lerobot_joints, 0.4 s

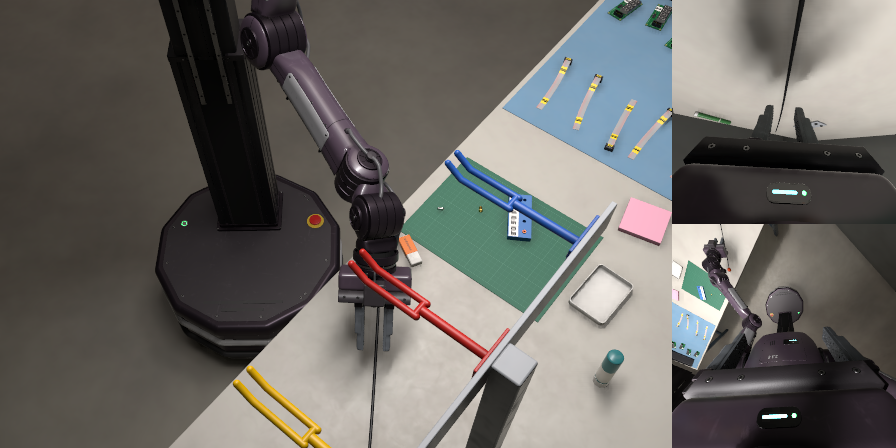R joints 166 16 -122 81 53 115 -72, 308 -18 1641, 0 0 -100, 0 -100 0, 110. L joints 13 -10 37 75 -15 -48 -29, 600 339 924, 64 -4 -77, 6 100 0, 30. Torso joints 945. Camera 1109 333 2026, -55 -4 -83, -1 100 -5
{"right_j1.pos": 166.4, "right_j2.pos": 16.1, "right_j3.pos": -122.0, "right_j4.pos": 80.6, "right_j5.pos": 53.4, "right_j6.pos": 115.2, "right_j7.pos": -72.2, "right_grip.pos": 100, "left_j1.pos": 13.2, "left_j2.pos": -10.4, "left_j3.pos": 36.7, "left_j4.pos": 75.2, "left_j5.pos": -15.1, "left_j6.pos": -47.9, "left_j7.pos": -28.8, "left_grip.pos": 27, "t1.pos": 944.9}

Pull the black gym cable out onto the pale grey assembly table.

{"right_j1.pos": 166.3, "right_j2.pos": 16.0, "right_j3.pos": -122.2, "right_j4.pos": 80.6, "right_j5.pos": 53.6, "right_j6.pos": 115.1, "right_j7.pos": -72.2, "right_grip.pos": 100, "left_j1.pos": 5.2, "left_j2.pos": -10.2, "left_j3.pos": 32.1, "left_j4.pos": 93.8, "left_j5.pos": -23.8, "left_j6.pos": -57.9, "left_j7.pos": -14.4, "left_grip.pos": 27, "t1.pos": 945.1}
